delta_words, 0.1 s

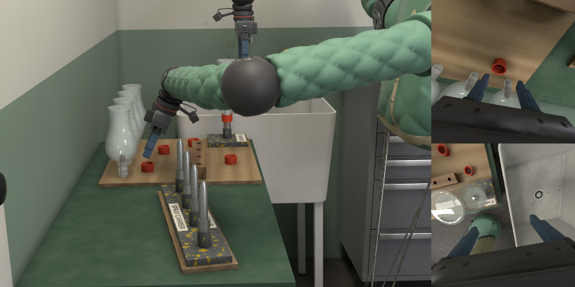R 88 272 2014, 0 100 0, -5 0 100, 110. L -193 475 1623, -41 91 -2, 4 0 -100, 58. Base. Camera 553, 0 27 96, 100 1 0

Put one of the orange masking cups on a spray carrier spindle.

R right 0 L left 4 down 13 away 13 tipaway 0 B500500500
